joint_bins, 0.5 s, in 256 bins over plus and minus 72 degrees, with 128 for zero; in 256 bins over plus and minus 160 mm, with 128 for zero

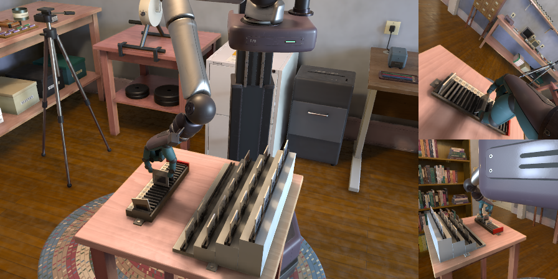R joints 50 85 44 79 79 -74 -36, 503 -297 80, 0 0 -100, -33 -94 1, 29, tips 16 16 124, 15 76 125, 6 45 65, -10 42 58, -21 41 53. Torso joints 877. Base. Camera 1408 -150 720, -86 -1 -51, -2 100 2

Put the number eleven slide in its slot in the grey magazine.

127 130 127 126 127 129 128 37 128 129 128 128 127 128 128 128 127 127 129 126 128 129 127 128 128 128 128
